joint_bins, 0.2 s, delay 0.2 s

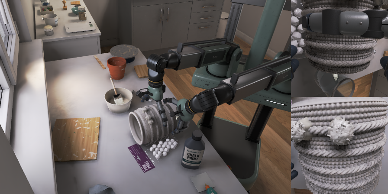R joints 22 103 132 3 -101 109, 562 -365 141, 6 4 -100, -65 -76 -7, 126, tips 0 -97 130, 12 97 133, -12 97 133. L joints -29 97 246 39 -94 85, 561 -287 151, -28 -57 -78, -52 -59 62, 126, tips 0 72 146, 12 -71 147, -12 -71 147. Torso joints 488. Camera 1303 -96 853, -72 -30 -62, -41 91 3

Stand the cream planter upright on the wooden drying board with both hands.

128 126 127 128 130 128 255 128 128 128 128 128 128 128 128 128 127 127 128 128 129 128 254 128 128 128 128 128 128 128 128 128 128
